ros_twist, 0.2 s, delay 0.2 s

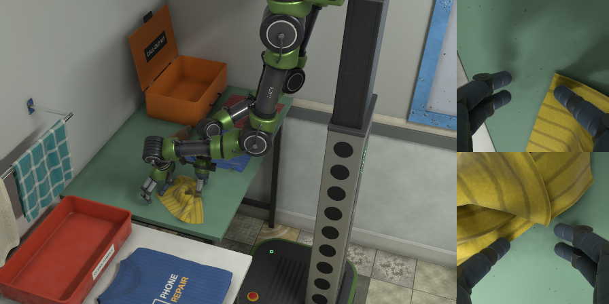R 357 168 22, 14 -13 -98, 19 -97 15, 47, tips 0 -33 145, 12 30 146, -12 30 146. L 490 272 25, 25 15 -96, -38 -90 -24, 45, tips 0 31 146, 12 -31 147, -12 -31 147. Base. Camera -278 1647 1401, 27 -75 -60, -94 -34 1

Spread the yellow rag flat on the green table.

right_twist: {linear: {x: -0.048, y: -0.010, z: 0.000}, angular: {x: -0.01, y: 0.04, z: -0.02}}
right_gripper: {position: 0.050}
right_thumb: {thumb_x: 0.000, thumb_y: 0.005, thumb_z: 0.001}
right_index: {index_x: 0.000, index_y: 0.000, index_z: 0.000}
right_middle: {middle_x: 0.000, middle_y: 0.000, middle_z: 0.000}
left_twist: {linear: {x: 0.010, y: 0.034, z: 0.001}, angular: {x: 0.00, y: -0.01, z: -0.09}}
left_gripper: {position: 0.046}
left_thumb: {thumb_x: 0.000, thumb_y: 0.000, thumb_z: 0.000}
left_index: {index_x: 0.000, index_y: 0.000, index_z: 0.000}
left_middle: {middle_x: 0.000, middle_y: 0.000, middle_z: 0.000}
cmd_vel: {linear: {x: 0.000, y: 0.000}, angular: {z: 0.00}}
